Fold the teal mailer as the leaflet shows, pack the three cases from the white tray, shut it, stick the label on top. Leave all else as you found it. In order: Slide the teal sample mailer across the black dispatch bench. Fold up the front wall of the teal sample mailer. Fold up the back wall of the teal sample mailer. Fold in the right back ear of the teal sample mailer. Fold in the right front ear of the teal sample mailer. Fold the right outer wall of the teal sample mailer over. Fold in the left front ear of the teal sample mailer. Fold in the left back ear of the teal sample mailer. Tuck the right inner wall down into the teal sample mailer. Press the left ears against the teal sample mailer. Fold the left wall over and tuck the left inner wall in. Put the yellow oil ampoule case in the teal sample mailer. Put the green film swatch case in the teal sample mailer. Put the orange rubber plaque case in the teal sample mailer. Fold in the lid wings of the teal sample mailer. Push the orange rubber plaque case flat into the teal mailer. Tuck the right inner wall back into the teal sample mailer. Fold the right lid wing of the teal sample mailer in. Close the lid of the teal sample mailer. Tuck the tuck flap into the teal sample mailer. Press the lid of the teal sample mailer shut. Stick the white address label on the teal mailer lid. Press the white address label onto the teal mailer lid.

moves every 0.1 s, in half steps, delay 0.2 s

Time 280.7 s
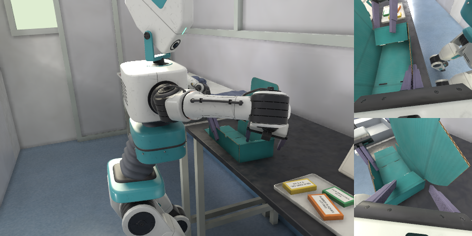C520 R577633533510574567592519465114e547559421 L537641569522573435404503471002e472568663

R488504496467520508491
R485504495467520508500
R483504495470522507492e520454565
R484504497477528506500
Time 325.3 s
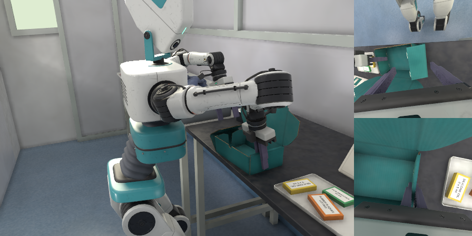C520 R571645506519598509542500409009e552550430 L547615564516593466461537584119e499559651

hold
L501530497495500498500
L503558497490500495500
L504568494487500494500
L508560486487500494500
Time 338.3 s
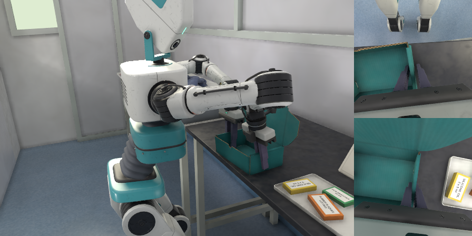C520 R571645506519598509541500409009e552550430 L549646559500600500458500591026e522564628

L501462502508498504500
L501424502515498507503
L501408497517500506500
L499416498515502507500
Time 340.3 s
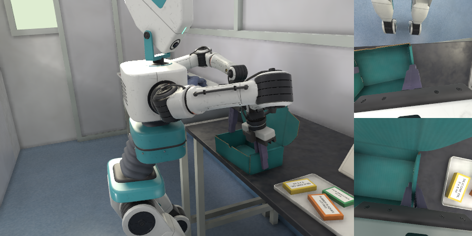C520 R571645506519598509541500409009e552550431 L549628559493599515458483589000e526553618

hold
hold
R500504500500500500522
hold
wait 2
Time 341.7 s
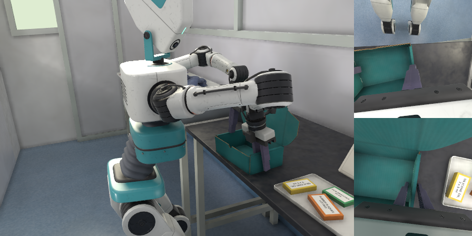C520 R571645506519598508541500409031e552551431 L550628559493598516458482589000e526552616

R503500501
hold
hold
hold
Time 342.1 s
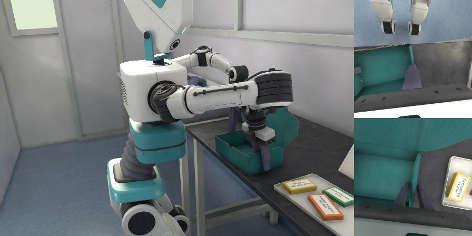C520 R571645506519598509541500409031e552550431 L550628559493598516458482589000e526552616

R501460497 L500484500498498501500
R501420497 L497452503497494499510
R499404498500498500500e475456484 L490448514498482494508
R499412496500496500528 L481472524498470494512
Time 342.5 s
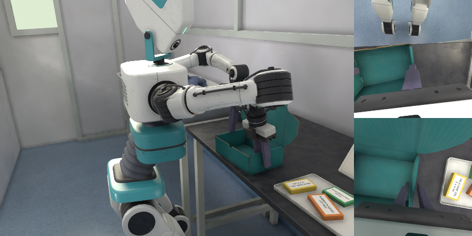C520 R571639506519598509541500409031e551549430 L550626559492598516457482589000e526552617

R504446492500492500500 L481486528496466495500
R509482488500488500540 L481488528497466497518
R510496488500486500540 L479486529497466497500
R509498488500486500540 L479486529496464495506
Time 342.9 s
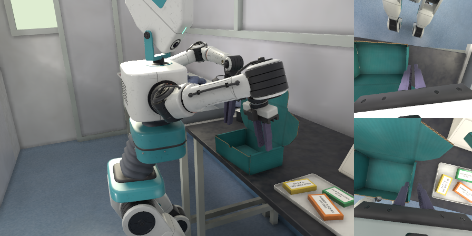C520 R571624504519598510546500411031e546543425 L546619564493599512439486578018e522548624

R510496488500484500540 L479488529496464495500
R512496485502482499540 L481488528497466497505
R517496481502476499500 L481488530497466497500
R519498476502470499500 L479488531496464495506
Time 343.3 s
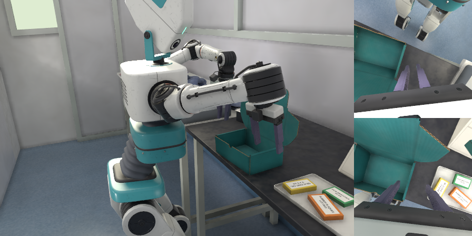C520 R574623501518598513556501417100e544545422 L541616570494600507420491559029e515546633

R520498473502466499500 L479488529496464495500e461490533
R519498472504466499500 L481486528499466496505e460486532
R519500472504468499500 L481486530499466496500
R520502473501468497500 L481488530497466497504
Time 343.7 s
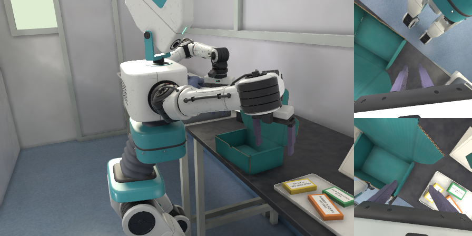C520 R578622496515597518574502432110e539549416 L537613577497600503406496535040e507545641

R520504473501466497500 L482490526497470497500
R520504473502466499500 L486492520499478496500
R519506472502468499500 L493496509499488498500
R519508472501468497500
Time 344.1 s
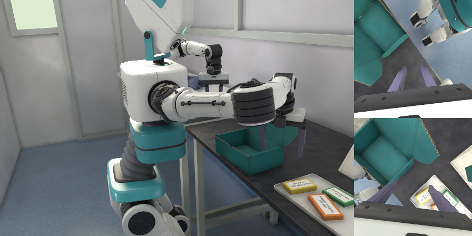C520 R582622490510597524588502453110e535553411 L533611583500600500401500512044e498544648

R519510472501466497500
R519512472502466499500 L500500500
R519514472502466499500e500500500
R519516472501466497500
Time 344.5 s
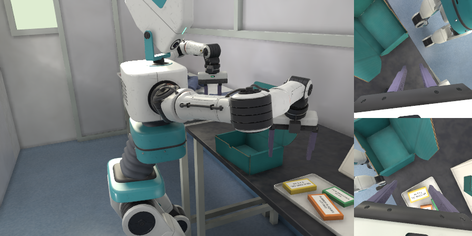C520 R586624484505596527597502477110e534556409 L532610584500600500400500509044e496544650

R519516472503468497500
R519518472502468499500
R519520472502466499500
R516518475501468497500
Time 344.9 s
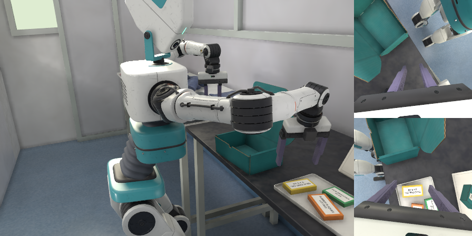C520 R590627478499595530600501502110e534557409 L532610584500600500400500509044e496544650

R511512483501482497500
hold
R500500500500500500500
hold
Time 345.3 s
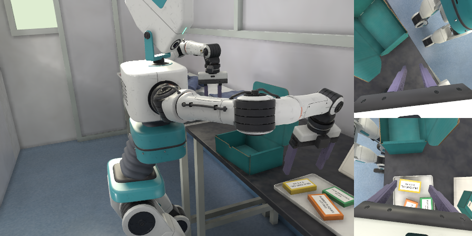C520 R593631473494595530598500520110e536558410 L532610584500600500400500509044e496544649

R500506500
R496538495500498500500
R491570493500496500500
R493572494500496500500
R499556498
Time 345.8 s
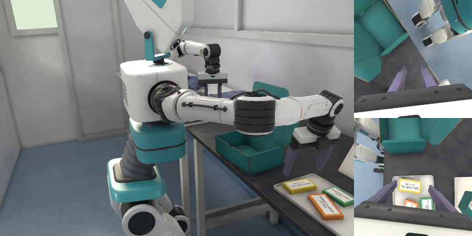C520 R593634473494595530598500521110e536559410 L532610584500600500400500509044e496544649

R500530500
hold
R500500500
R500500500500500500460
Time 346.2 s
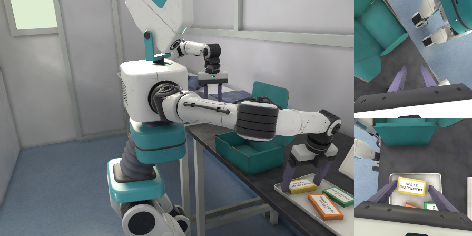C520 R592646472493595530597500523110e537562411 L532610584500600500400500509044e496544649

R500500500500500500460
R500500500500500500460
hold
hold
R500500500500500500460
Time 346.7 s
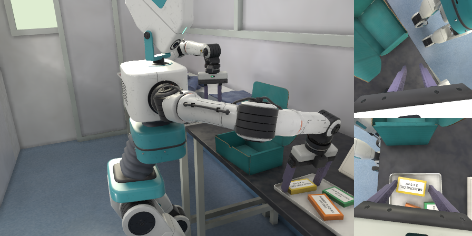C520 R592646472493595530597500523110e537562411 L532610584500600500400500509044e496544649

R500500500500500500490
R500500500500500500490
R500500500500500500490
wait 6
R498500501
hold
hold
hold
R500462500e495484498
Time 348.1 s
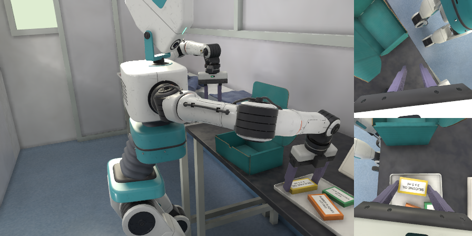C520 R592646472493595530597500523094e537562411 L532610584500600500400500509044e496544649

R495428504500504500500
R475426524500516500500
R455444544500528500500
R448454555500534500500
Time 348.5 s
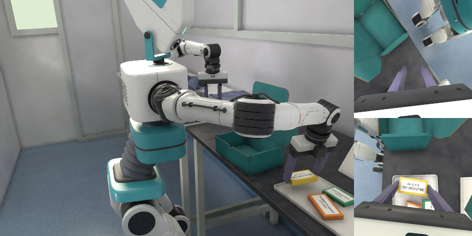C520 R591636473494595530598500520094e535560410 L532610584500600500400500509044e496544649

R449458559501536502500
R452462560501538502500
R454464561501536502500
R457470563501536502500e513472512
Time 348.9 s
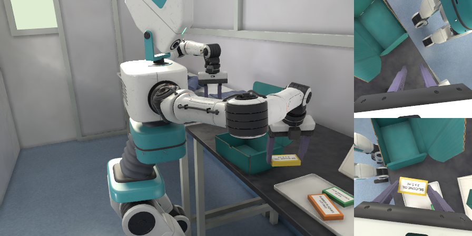C520 R580626485503595530600499493094e531558407 L532610584500600500400500509044e496544649

R461474561503536501500
R463478562503536501500
R467482566501536502500
R470486569501538502500
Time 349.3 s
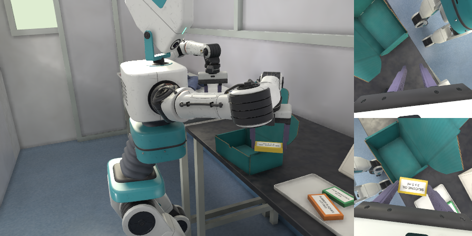C520 R571620499511595529594499466094e534553410 L532610584500600500400500509044e496544649

R472490568502538499500
R476496568502536499500e543452571
R479500571501536502500e545450588
R482504573501536502500e542456597
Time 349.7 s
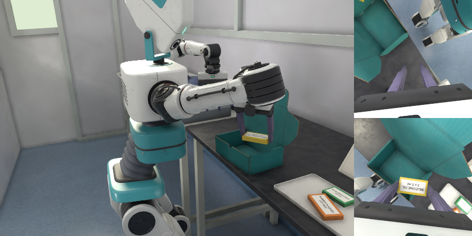C520 R564617514518595524581499442094e543544421 L532610584500600500400500509044e496544649

R485508574502536499500
R486512573502538499500
R488518572502536499500
R493530567502532499500
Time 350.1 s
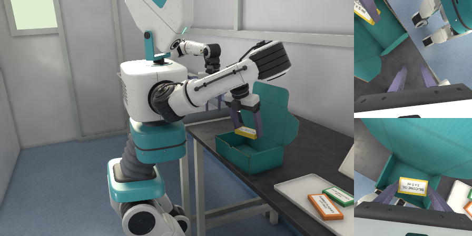C520 R561619530524595518562500422094e552534443 L532610584500600500400500509044e496544649

R495542557502528499500e515504593
R497558533e514518561
R500572511500504500500e517532534
R500576500e517540524
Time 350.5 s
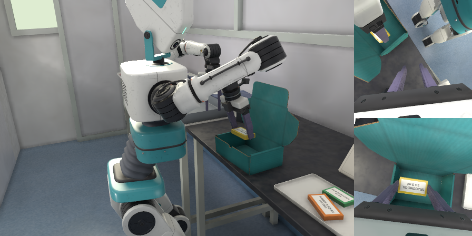C520 R559626543528595513543499410094e557533466 L532610584500600500400500509044e496544649

R499572498e516542520
R500556500e512534515
R500540500e508522510
R499520498e503510503
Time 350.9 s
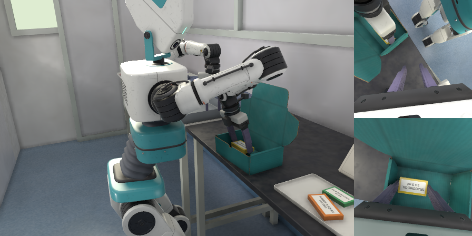C520 R559641544528595512542499409094e561541473 L532610584500600500400500509044e496544649

R499506498e501500497
hold
hold
R500500500500500500511
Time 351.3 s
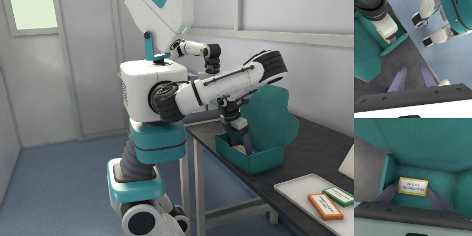C520 R559646544528595513542500409094e562544474 L532610584500600500400500509044e496544649

hold
hold
hold
R500494500
R500462500
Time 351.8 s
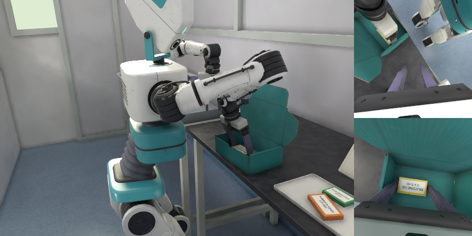C520 R559646544528595513542500409105e562544474 L532610584500600500400500509044e496544649

R500428500
R500412500
R502416495
R509434473e481464454
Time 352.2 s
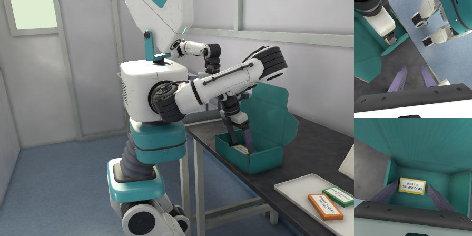C520 R559638544528595513542500409105e561540471 L532610584500600500400500509044e496544649

R518454444500502500500e482476428
R527474422e482494404
R533488409500502500500e478510395
R538496405498502501500e472518395
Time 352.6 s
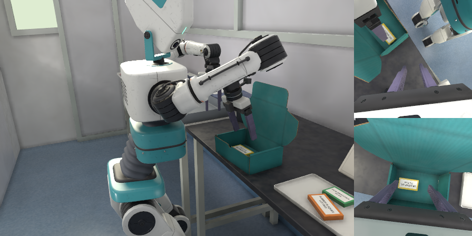C520 R561623538528595513542500409105e556532460 L532610584500600500400500509044e496544650

R541498408498502501500e466520402
R543498409
R547500408498504501500
R550502409
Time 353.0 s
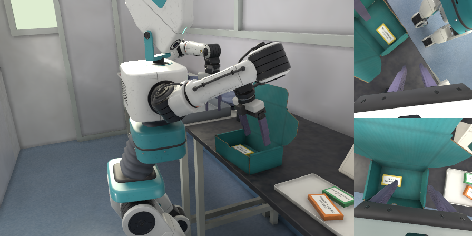C520 R569622517528595513541501409105e550536437 L532610584500600500400500509044e496544650

R554504414499502498500
R556506415499502498500
R557508417
R560510420498504501500
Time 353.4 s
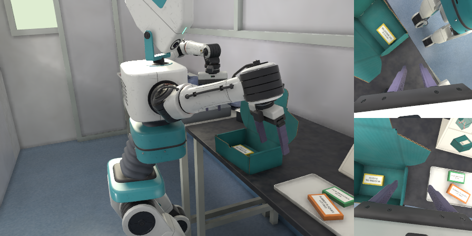C520 R580622498528595513539501408105e540545418 L532610584500600500400500509044e496544650

R563512422
R566514425
R569516426499502498500
R572518429
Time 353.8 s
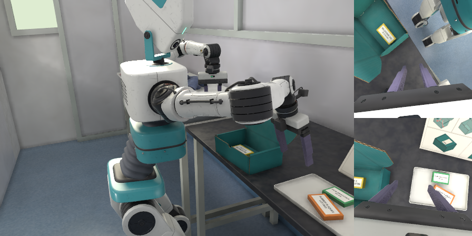C520 R593624480528595512538501407105e533552409 L532610584500600500400500509044e496544650

R573518433499502498500
R575520436499504498500
R572520441
R544512464
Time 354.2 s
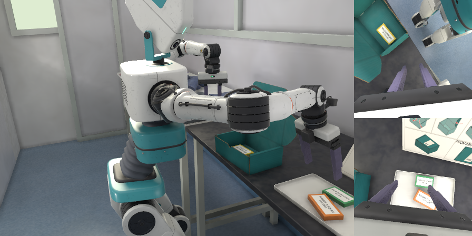C520 R608628464528595512537501407105e532556408 L532610584500600500400500509044e496544650

R516502490
hold
hold
R500500500
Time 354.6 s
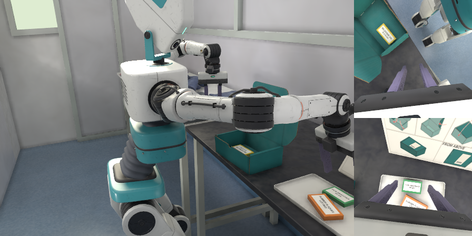C520 R618631456528595512536501407105e535557410 L532610584500600500400500509044e496544649

hold
R496520500
R489556498500498500500
R488574496
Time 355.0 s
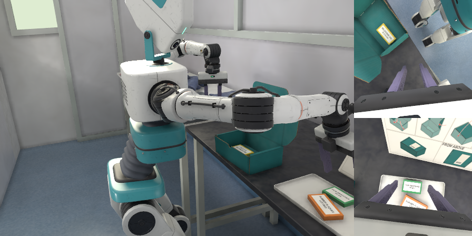C520 R618631456529595511536500407105e535557410 L532610584500600500400500509044e496544649

R493566498
R498542501
R500518500
hold
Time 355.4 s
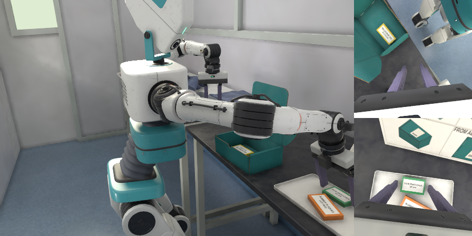C520 R616644455528595511536500407105e535560409 L532610584500600500400500509044e496544649

hold
R500500500500500500460
R500500500500500500460
R500500500500500500460
R500500500500500500460
